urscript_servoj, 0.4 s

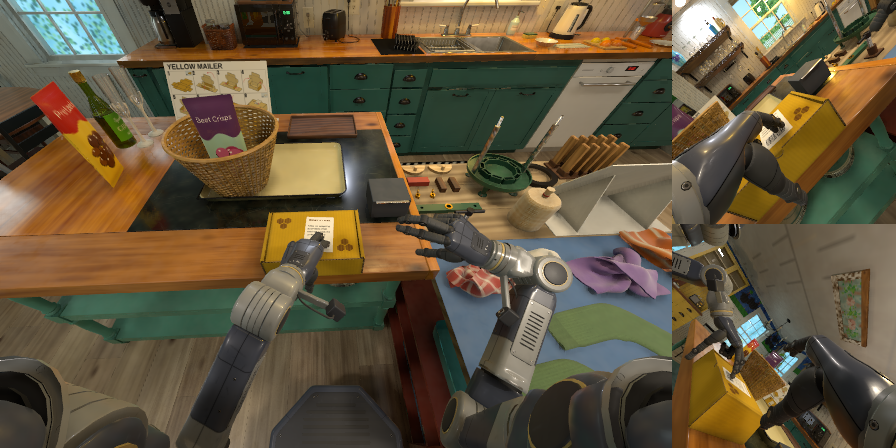R joints 43 10 -10 103 105 -97 -81, 411 -162 175, 47 76 -45, -2 52 85, 96, tips 15 -12 123, 24 106 124, 6 106 125, -10 40 66, -21 39 60. L joints -13 -5 -19 129 -16 -69 12, 410 45 74, 34 -8 -94, -90 26 -35, 96, tips 15 12 123, 24 -106 124, 6 -106 125, -10 -40 66, -21 -39 60. Torso joints 579. Base. Head 0 49. Camera 110 -1 577, 65 0 -76, 0 -100 0
servoj([0.7555, 0.1806, -0.1663, 1.7926, 1.8255, -1.6936, -1.4157]) # right
rq_move(0) # right
set_thumb([0.015, -0.012, 0.123]) # right
set_index([0.024, 0.106, 0.124]) # right
set_middle([0.006, 0.106, 0.125]) # right
set_ring([-0.010, 0.040, 0.066]) # right
set_little([-0.021, 0.039, 0.060]) # right
servoj([-0.2271, -0.0893, -0.3276, 2.2584, -0.2723, -1.1976, 0.2160]) # left
rq_move(0) # left
set_thumb([0.015, 0.012, 0.123]) # left
set_index([0.024, -0.106, 0.124]) # left
set_middle([0.006, -0.106, 0.125]) # left
set_ring([-0.010, -0.040, 0.066]) # left
set_little([-0.021, -0.039, 0.060]) # left
set_torso([0.579])
set_base([0.000, 0.000, 0.0000])
set_head([-0.0003, 0.8608])

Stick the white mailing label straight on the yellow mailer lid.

servoj([0.7567, 0.1786, -0.1655, 1.7964, 1.8265, -1.6951, -1.4147]) # right
set_thumb([0.015, -0.012, 0.124]) # right
set_middle([0.006, 0.107, 0.126]) # right
servoj([-0.2040, 0.2832, -0.2925, 2.0958, -0.1115, -1.5726, 0.2009]) # left
set_index([0.024, -0.105, 0.124]) # left
set_middle([0.006, -0.106, 0.126]) # left
set_base([0.000, 0.000, 0.0002])
set_head([-0.0015, 0.8609])
